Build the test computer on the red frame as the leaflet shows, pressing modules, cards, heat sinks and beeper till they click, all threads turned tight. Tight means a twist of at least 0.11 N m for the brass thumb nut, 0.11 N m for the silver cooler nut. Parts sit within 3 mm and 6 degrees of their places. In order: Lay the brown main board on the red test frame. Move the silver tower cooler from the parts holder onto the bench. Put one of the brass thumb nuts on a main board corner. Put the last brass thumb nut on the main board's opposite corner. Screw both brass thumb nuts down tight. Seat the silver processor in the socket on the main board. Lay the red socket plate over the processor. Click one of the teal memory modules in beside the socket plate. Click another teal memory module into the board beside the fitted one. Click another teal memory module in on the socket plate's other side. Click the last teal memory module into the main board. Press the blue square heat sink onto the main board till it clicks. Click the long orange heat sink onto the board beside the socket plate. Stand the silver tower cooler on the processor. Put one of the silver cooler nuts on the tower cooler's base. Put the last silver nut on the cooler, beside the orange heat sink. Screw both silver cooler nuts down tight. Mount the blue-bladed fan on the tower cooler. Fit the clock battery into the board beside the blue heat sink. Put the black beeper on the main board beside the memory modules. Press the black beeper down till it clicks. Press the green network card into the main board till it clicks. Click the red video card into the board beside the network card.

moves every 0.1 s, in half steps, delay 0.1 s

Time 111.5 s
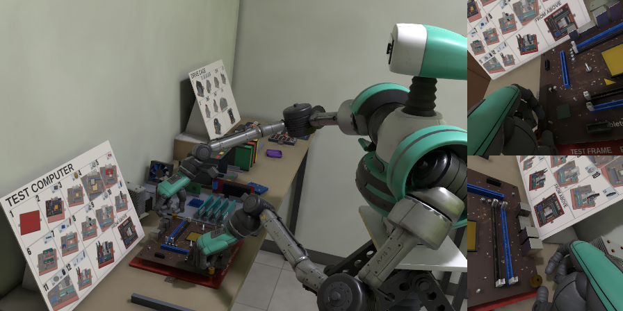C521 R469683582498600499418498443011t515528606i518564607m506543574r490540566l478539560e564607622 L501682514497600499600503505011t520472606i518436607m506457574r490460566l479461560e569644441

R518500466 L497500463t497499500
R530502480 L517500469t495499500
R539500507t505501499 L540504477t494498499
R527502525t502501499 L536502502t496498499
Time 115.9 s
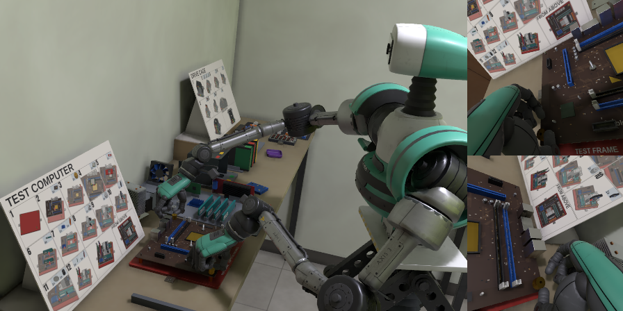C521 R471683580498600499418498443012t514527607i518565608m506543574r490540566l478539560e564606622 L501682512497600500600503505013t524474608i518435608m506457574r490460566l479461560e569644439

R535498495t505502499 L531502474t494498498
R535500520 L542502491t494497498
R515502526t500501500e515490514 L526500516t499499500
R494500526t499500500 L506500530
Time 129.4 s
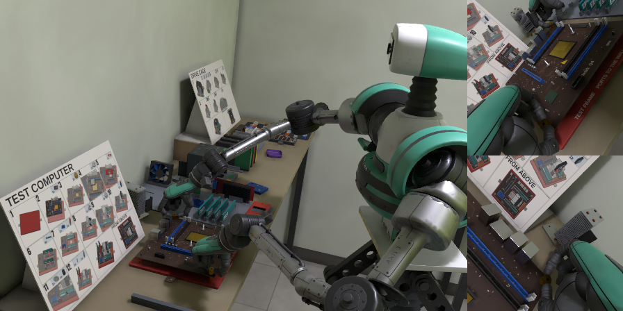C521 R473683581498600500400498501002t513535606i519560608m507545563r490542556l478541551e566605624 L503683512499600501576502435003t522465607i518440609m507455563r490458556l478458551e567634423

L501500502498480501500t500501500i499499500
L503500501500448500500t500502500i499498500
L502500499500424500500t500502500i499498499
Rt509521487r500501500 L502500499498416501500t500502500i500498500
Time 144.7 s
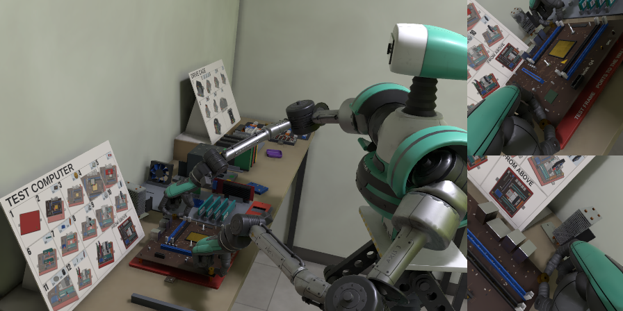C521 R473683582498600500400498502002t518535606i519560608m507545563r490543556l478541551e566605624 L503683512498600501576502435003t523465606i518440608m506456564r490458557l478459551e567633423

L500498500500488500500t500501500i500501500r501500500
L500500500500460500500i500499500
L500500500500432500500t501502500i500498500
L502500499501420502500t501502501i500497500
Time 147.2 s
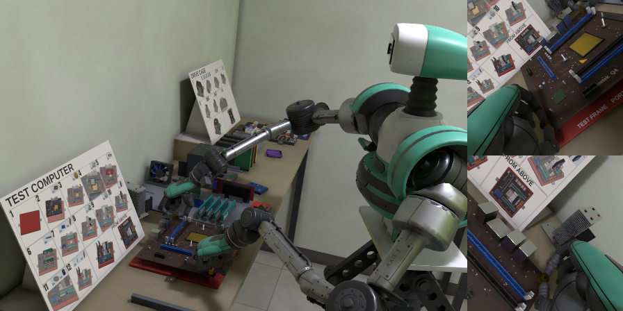C521 R473683582498600500400498502002t518535606i519560608m507545563r490543556l478541551e566605624 L503683512498600500587502450002t523466606i518440608m506457567r490460560l479460554e568636425

L499500498502532499500m500500497l500499498
L499500498
Lt496480486m500499498r500499499l500499498
hold
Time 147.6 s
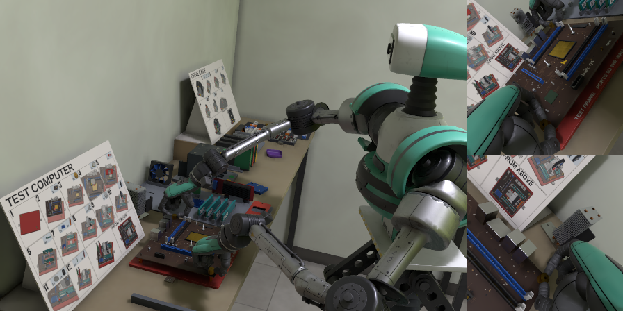C521 R473683582498600500400498502002t518535606i519560608m507545563r490543556l478541551e566605624 L503683512498600501576502435002t524465607i518440608m506456563r490459557l478459551e567634423

Lt496484490i503516489
L499500498501496502500t498494497i501506497l500500501
L500500500500488500500t500501500i499500500m500501501r500501501l500501501
L502502499500464500500t500502500i499499500
L501502497500438500500t501502500i500498500e511530531
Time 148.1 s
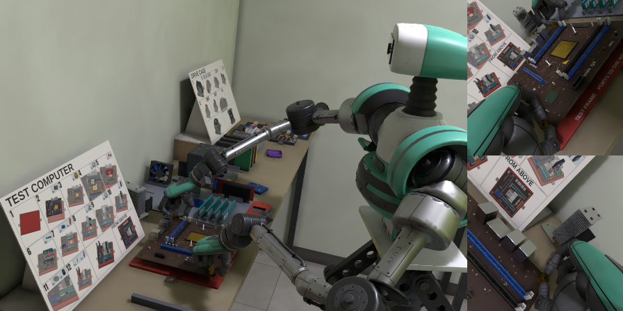C521 R473683582498600500400498502002t518535606i519560608m507545563r490543556l478541551e566605624 L503683512498600501584502445004t524467607i518440609m506456564r491459558l478459552e568636425

L502500499500422500500t500502501i500498500
L502500499498416501500i500498500
L502498499498418501500t500501500
L503498501498428501500t497500499m500500505r500500502l501501504
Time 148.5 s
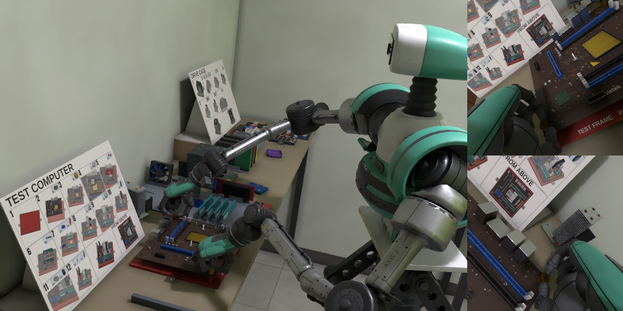C521 R473683582498600500400498502002t518535606i519560608m507545563r490543556l478541551e566605624 L503683512497600500600503501007t524469608i518437609m506457564r491459558l478460552e570644437

L503500501498446501500t495500499i500500499m500500506r499499505l501501503e497514553
L500500500500464500500m500500506
L499500498500482500500t497500500m500500505r500500504l500500504
Lt498500500m500500504r500500502
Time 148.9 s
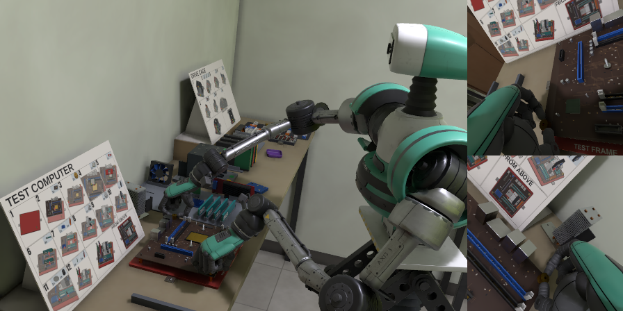C521 R473683582498600500400498502002t518535606i519560608m507545563r490543556l478541551e566605624 L504683512497600499596503529007t519469607i518437608m506457570r490459562l479461555e570646445

Lr500500502l500500503
Lr500500502
Lt499497500i500503500m500500501r500501502l501500501
Lt499495500i500505500
Lt500498500
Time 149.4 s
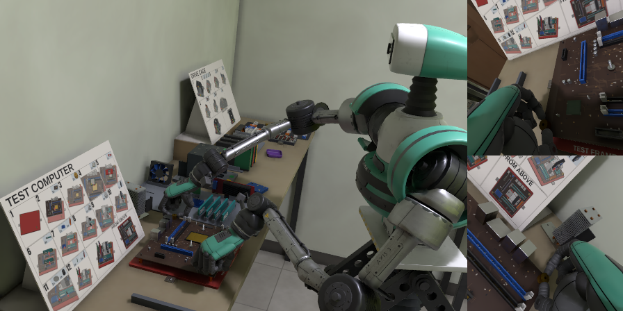C521 R473683582498600500400498502002t518535606i519560608m507545563r490543556l478541551e566605624 L504683512497600499596503529004t517467607i518439608m506457574r490460566l479461559e570646445

Rt503520487i504480486 Lt500501499i500501500
Lt501494496i501506496m500499499r500500499l500500499
Lt502486492i503512492m500500497r500500497l500500497
Lt502482490i503516490m500500497
Lm500500497r500500497l501500497
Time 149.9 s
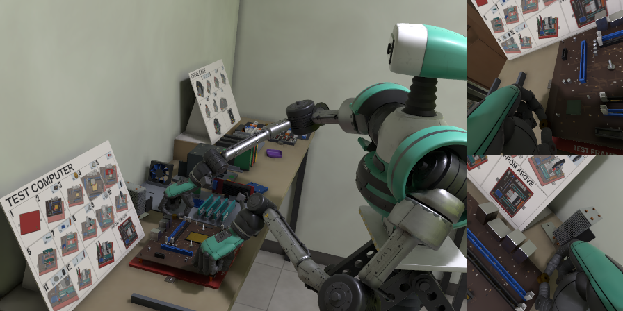C521 R473683582498600500400498502002t517535606i518560608m507545563r490543556l478541551e566605624 L504683512497600499595503530003t519466606i520440607m506457571r490460563l479461557e570646445

L500498500500506500500t501482490i502517490m500500497r500500497l501499498
L498500501500534500500m500500497l501499498
L498500501499564498500m500500497r500500497l500500498
L497500499500580500500m500500497l500500498
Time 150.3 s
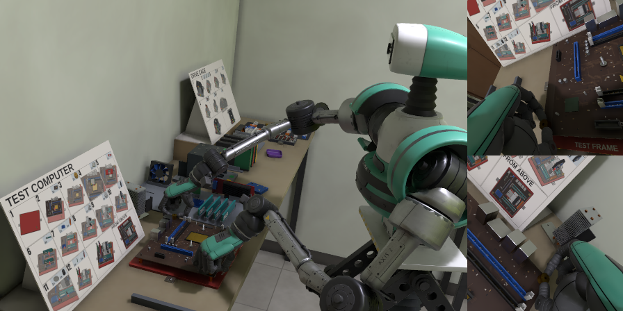C521 R473683582498600500400498502002t517535606i518560608m507545563r490543556l478541551e566605624 L504683512497600498600502498003t520466606i518440608m506457567r490460560l479460554e570644439

L497500499502582499500m500500497r500499497l500500498e492462428
L498500501502576499500
L498500501502568499500i504517489m500499498r500499498l500499498
L500500500503558501500
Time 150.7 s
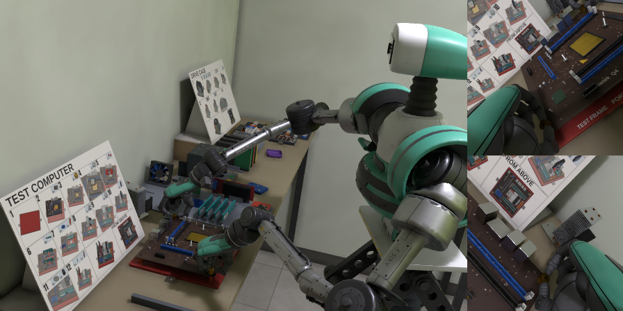C521 R473683582498600500400498502002t517535606i518560608m507545563r490543556l478541551e566605624 L503683512498600500588502452003t522466607i518440608m506456565r490459558l479460552e568637427

L499500498503544501500
L499500498500524500500m500499499r499499499l500499499
L499500498500508500500
hold
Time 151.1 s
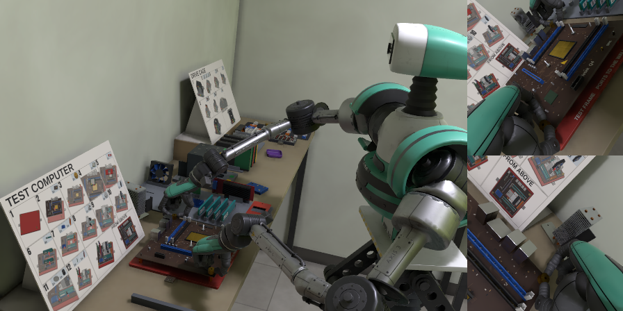C521 R473683582498600500400498502002t517535606i518560608m507545563r490543556l478541551e566605624 L503683512498600500576502435003t523465607i518440608m506455563r490458556l478458551e567634424

Lt495483489i504518488r500498499
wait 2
R499500498
hold
L499500498500502500500
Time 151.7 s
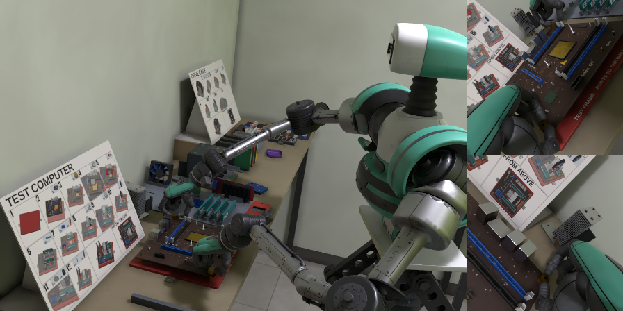C521 R473683582498600500400498502002t517535606i518560608m507545563r490543556l478541551e566605624 L503683512498600501576502435003t523465607i518440608m506455563r490457555l478458550e567634424

hold
R500500500
Lt494483489i504518487
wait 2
R499500498t501514492i503485491 Lt497488493i503514491
R499500496t500504498i501495498 Lt498496498i501504498
R500500493t500499500i499500500 Lt500501500i500499500
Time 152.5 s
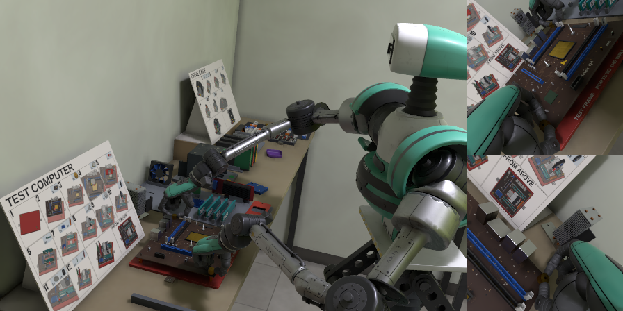C521 R473683582498600500400498502002t517535606i519560608m507545563r490543556l478541551e566605624 L503683512498600501576502435003t523465607i518440608m506455563r490457555l478458550e567634424

Rt500498500i499501500 Lt500502500
Rt501498501i500502500 Lt500503500i499497500
Rt501497501i500503500 Lt500503501
Lt500503501i500497500
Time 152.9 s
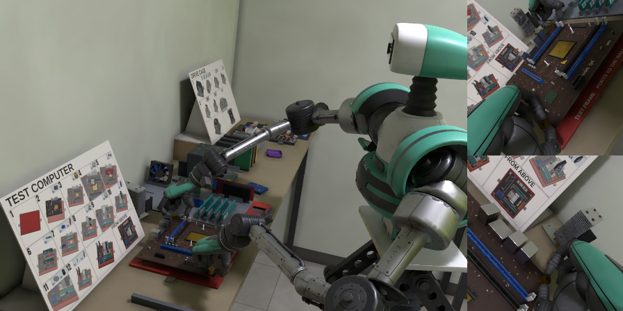C521 R473683581498600500400498502007t517532607i518563608m507545563r490543556l478541551e566605624 L503683512498600501576502435008t523469607i518437608m506455563r490457555l478458550e567634423

Rt500499499 Lt498501500i500498500m500501503r500501502l500501501
Rm500499505r500499502l500500503 Lt496500499m500501506r500504504l501502505
Rt500500499m500498507r500498506l500499503 Lt496500499m500502507r500501505l500502504
Rm500498507r500500505l501498506 Lt497500499i500500499m500501507r500501503l501501506
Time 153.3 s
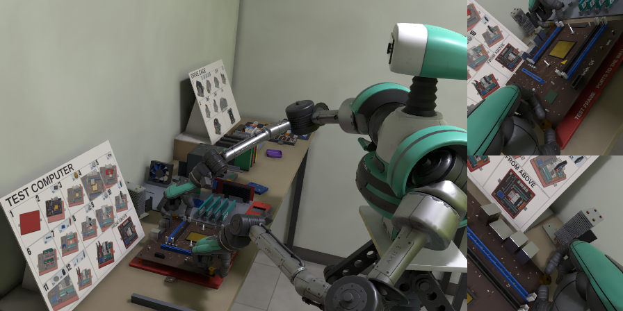C521 R473683581498600500400498502007t517531606i518564608m507543568r490541560l478541554e566605624 L503683512498600501576502435008t520469606i518436608m506457570r490459560l478460555e567634423

Rm500500506r500499503 Lt498500500m500500505r500499504
R500496500r500500502l500500503 L500498500r500500504l501501504
R500488500m500501503r500500502l500500502 L500492500l500500502
R500480500r500500502l500500502 L500482500t499500500m500500501r500500502
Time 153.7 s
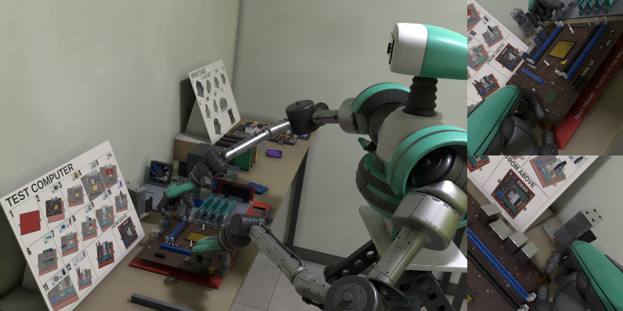C521 R473682581498600500400498502008t517531606i518564608m507543573r490541563l478539558e566605624 L503682512498600501576502435008t518469606i518436607m506456574r490459564l479461559e567634423

R500470500r500500502 L502474499l500500501
R500466500r500500502 L503472501r500501501
R500478500 L501482502r500501501
R500492500r500499501
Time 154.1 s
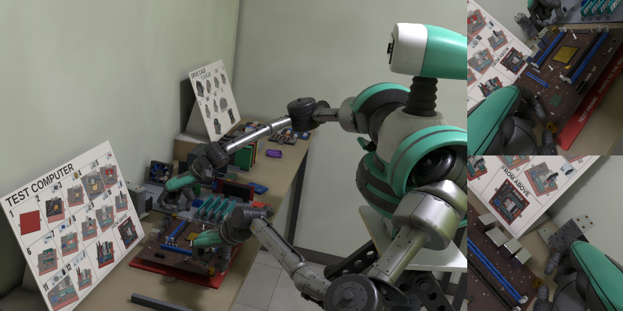C521 R473677581498600500400498502008t517531606i518564608m507543574r490541565l478539559e567603625 L503678512498600501576502435008t517469606i518436607m506457574r490460565l479461560e566632423

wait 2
Li500500501
Lt501504505i499496507
Lt500516515i497482516
Lt501531517i497467515
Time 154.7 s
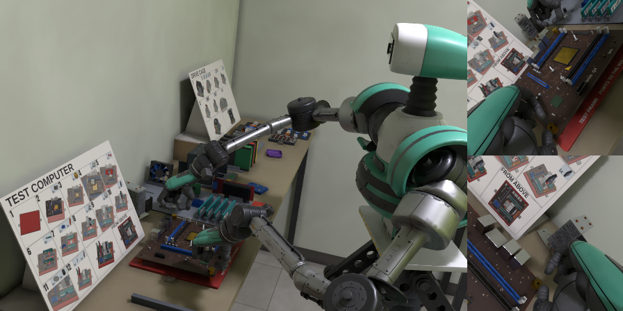C521 R473677581498600500400498502008t517531606i518564608m507543574r490540566l478539559e567603625 L503678512498600501576502435012t518472610i517433613m506457574r490460566l479461560e566632423

Lt500533511i499469508
Lt499525503
Lt497512499i501491498
Lt497506499
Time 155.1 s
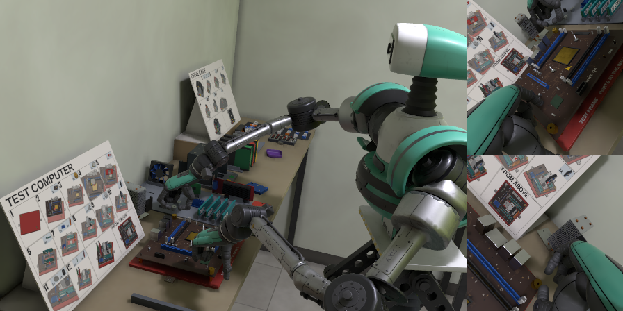C521 R472677581498600500400498502008t517531606i518564608m507543574r490540566l478539559e567603625 L503678512498600501576502435066t517508624i515398625m506457574r490460566l479461560e566632423

hold
hold
Rt500499502i499501502
Rt501492509i498509510
Rt501481517i497525517
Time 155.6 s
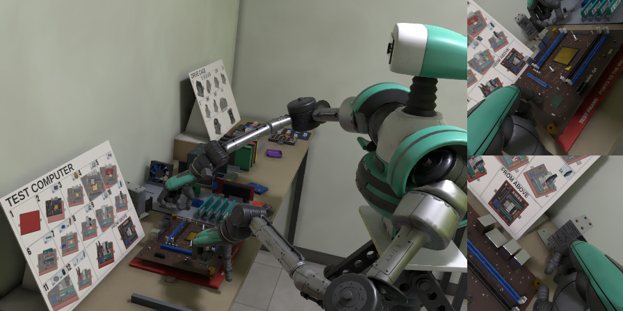C521 R472677581498600500400498502009t517530607i517565610m507543574r490540566l478539559e567603625 L503678512498600501576502435071t515512623i515394623m506457574r490460566l479461560e566632423

Rt499467516i498533513
Rt498468508i500527505
Rt498478500i501516498
Rt498489497
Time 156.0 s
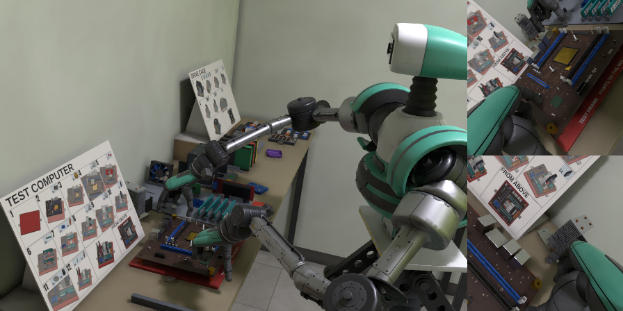C521 R472677581498600500400498502063t516495625i515601625m507543574r490540566l478539559e567603625 L503678512498600501576502435072t515512623i515394623m506457574r490460566l479461560e566632423

hold
Rt499498499
hold
hold
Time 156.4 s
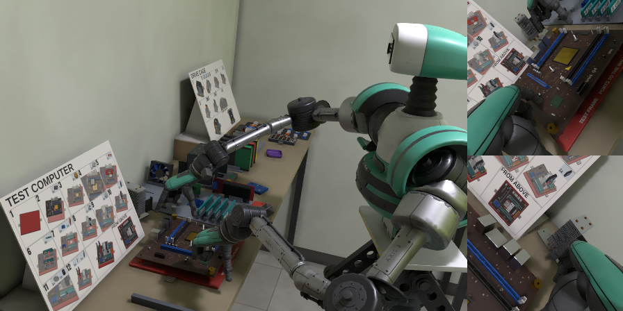C521 R472677581498600500400498502071t515488623i515604624m507543574r490540566l478539559e567603625 L503678512498600501576502435072t515512623i515394623m506457574r490460566l479461560e566632423

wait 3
R500498500500494500500t500506502i499498501 L500486500500498500500t500494502i500506502
R500496500500486500500t500513502i499493501 L500472500500496500500t500489501i500514502
R501496502500484500500t500517501i500488501 L500474500500492500500t500485501i500517501
R501496502500482500500i500488500 L500484500500486500500t500489500i500512500
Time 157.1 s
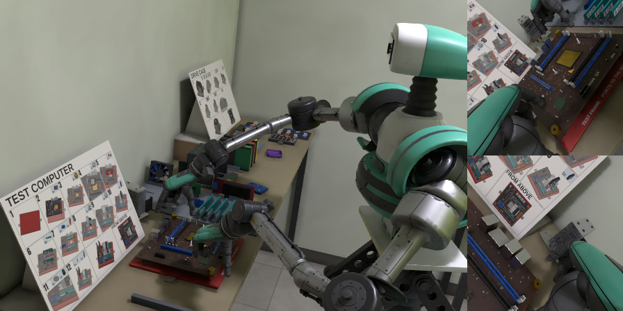C521 R473676581498600500400498494054t515500625i515596626m507543574r490540566l478539559e567602626 L503673512498600501578502437054t515501625i515408626m506457574r490460566l479461560e565632423

R502496499500482500500t500510500i500489500 L501492502500484500500t500490500i500510500
R501496497500484500500t500511500i500489500 L502496499500484500500t500488500i500512500
R500498500500484500500t500514500i500489500 L502498499500484500500t500488500i500512500
R500496500500482500500t500512500i500489500 L501498502500482500500t500490500i500512500
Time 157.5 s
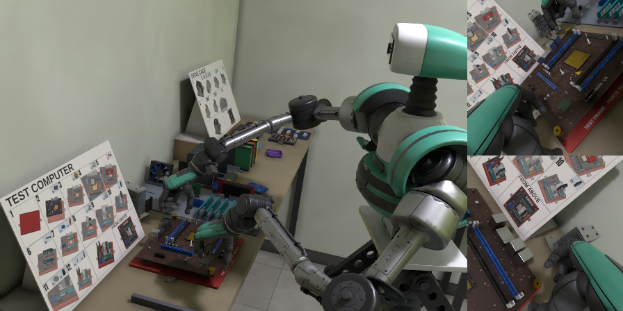C521 R473676581498600499402498481033t515515625i515581626m507543574r490540566l478539559e568602627 L503672512498600501585502447032t515487625i515423625m506457574r490460566l479461560e566633424

R500496500500482500500t500509500i500488500 L501500502500482500500t500491500i500512500
R500496500500484500500t500508500i500487500 L501500502500484500500t500491500i500510500
R501498502500484500500t500508500i500494500 L500500500500484500500t500490500i499505500
R500496500500484500500t500503500i500494500 L500498500498484501500t500497499i500504499
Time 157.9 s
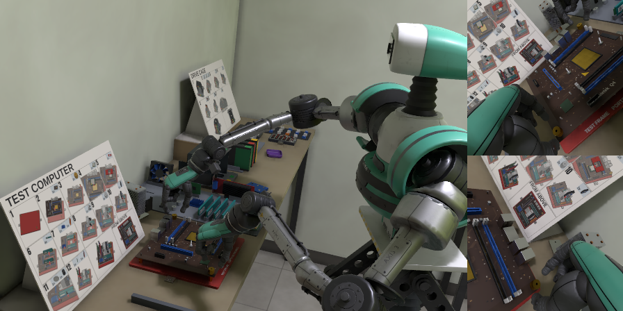C521 R473675581498600499406498467013t515527625i515567626m507543574r490540566l478539559e568601627 L503672512498600501592502460014t515475625i515435626m506457574r490460566l479461560e566635427

R502496499500484500500t500504500e497492499 L501498502498484501500t501487497i502515496m500500498r500500498l500500498
R502496499500482500500t501505498i501491498 L503500501500484500500t500497500i500501500m499500500r500500501l501500500
R500496500500482500500t500502500i500499500 L502500499500484500500t501492499i501505499m500500499r500500499l500500499
R500496500500484500500 L500500500500484500500t500503501i499493502m500500501r500500501l500500501
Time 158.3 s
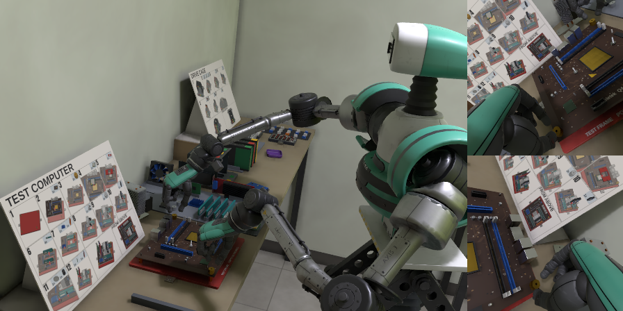C521 R473674581498600499411498455008t515530624i515562625m507543574r490540566l478539559e567600627 L504672512497600500596503471003t516467624i516442624m506457573r490460565l479461559e566637429

R500496500498484501500 L501498502500482500500t500502501
R500496500498482501500 L501500502500482500500
R500496500500482500500 L501498502500484500500
R501496497500484500500 L500500500498484501500
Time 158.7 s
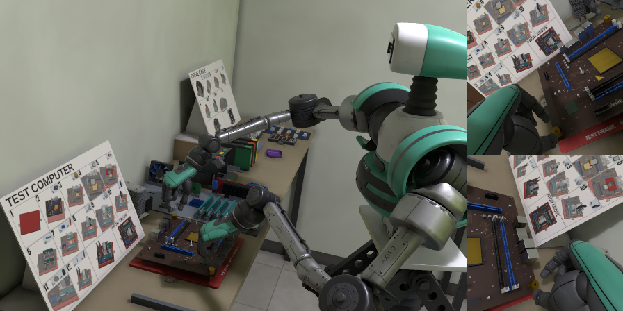C521 R473673581498600499417498444009t515529625i515564626m507543574r490540566l478539559e567601626 L504672513497600500599503484009t515470625i516437625m506457574r490460566l478461560e566639432

R502496499500484500500 L500500500498484501500
R500498500500482500500 L501500502500484500500
R500496500500482500500 L502498499499484498500
R500496500499484498500 L502498499499484498500e492502513
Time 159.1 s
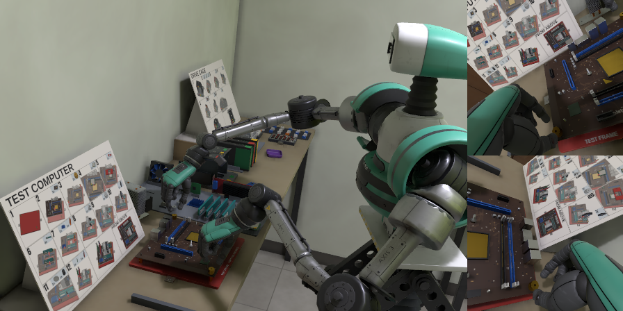C521 R473673581498600498424498435009t515529625i515564626m507543574r490540566l478539559e566602625 L504672512497600499600503494009t515470625i516437625m506457574r490460566l478461560e566640436

R500498500499484498500 L501500502500484500500
R500502500500484500500 L501504502500484500500
R499506498501486502500 L501510502500486500500
R502512499500488500500 L500514500498490501500
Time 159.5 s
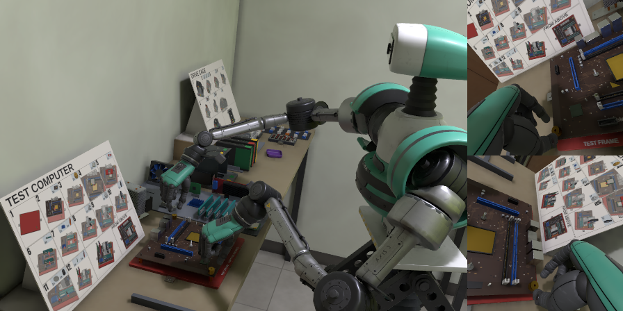C521 R473673581499600498433498426009t515529625i515564626m507543574r490540566l478539559e565604624 L504673513497600499600503506009t515470625i516437625m506457574r490460566l478461560e566641439

L500510500500494500500
L500504500500498500500
hold
hold
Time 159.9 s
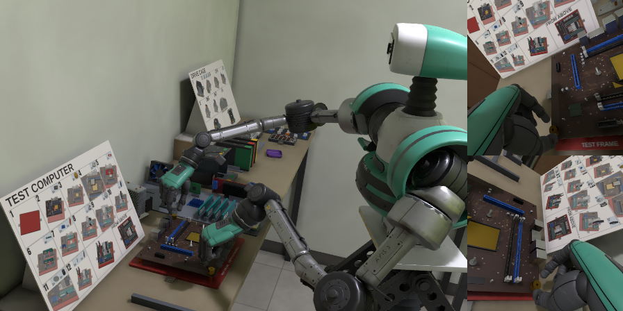C521 R473675581499600498434498425009t515529625i515564626m507543574r490540566l478539559e565604623 L504674513497600499600503509009t515470625i516437625m506457574r490460566l478461560e566642439

R500506500e496494498 L502504499
R500514500 L502510499
R500516500 L502514499
R501516497 L502516499500498500500
